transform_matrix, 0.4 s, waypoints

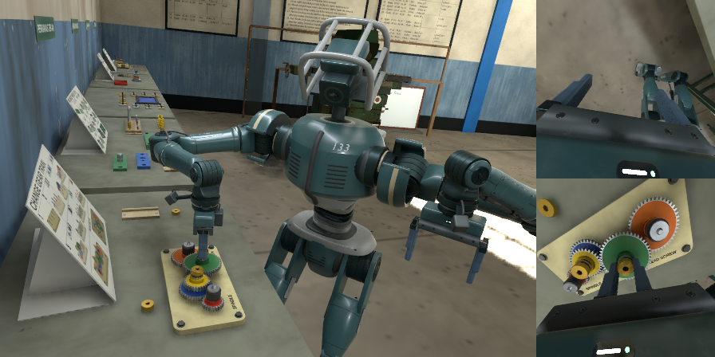R 410 -145 87, 0 0 -100, -77 -64 0, 25. L 272 373 208, -1 0 -100, 0 -100 0, 110. Base. Camera 1051 427 607, -80 -50 -34, -56 82 10
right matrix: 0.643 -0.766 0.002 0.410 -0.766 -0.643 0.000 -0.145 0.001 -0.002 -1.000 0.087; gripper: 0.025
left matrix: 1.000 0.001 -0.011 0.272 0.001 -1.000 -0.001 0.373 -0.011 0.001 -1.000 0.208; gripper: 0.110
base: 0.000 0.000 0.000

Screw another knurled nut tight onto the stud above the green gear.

right matrix: 0.480 -0.877 0.003 0.411 -0.877 -0.480 0.000 -0.146 0.001 -0.002 -1.000 0.087; gripper: 0.015
left matrix: 1.000 0.001 -0.011 0.272 0.001 -1.000 -0.001 0.372 -0.011 0.001 -1.000 0.208
